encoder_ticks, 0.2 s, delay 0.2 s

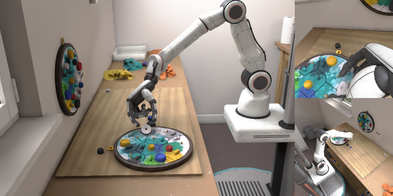R joints -4 16 112 49 47 -42, 598 238 93, -28 65 -71, 96 14 -25, 21, tips 32 28 177, 30 102 178, 8 37 122, -14 57 89, -30 56 81. Torso joints 406. Base. Camera 521 1427 679, 5 -93 -37, -100 -4 -4
1999,2232,3328,2609,2586,1573,21,32,28,177,30,102,178,8,37,122,-14,57,89,-30,56,81,406,0,0,2048

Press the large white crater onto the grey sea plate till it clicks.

2008,2248,3344,2703,2585,1344,21,32,28,177,30,102,178,8,39,120,-14,57,89,-29,55,81,406,0,0,2048
